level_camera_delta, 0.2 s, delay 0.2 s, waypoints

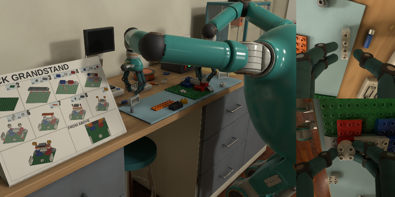R 287 420 1334, -1 100 0, -73 -1 68, 22, tips 0 -21 145, 12 18 146, -12 18 146. L -64 415 1149, -1 100 1, -84 -1 55, 25, tips 0 22 146, 12 -21 147, -12 -21 147. Base. Camera 494, 0 37 93, 100 0 0

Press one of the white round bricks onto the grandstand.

R500498500500500499501t500498500i500502500m500502500 L499499500500500500499t500500499i500499499m500500499 B501500500
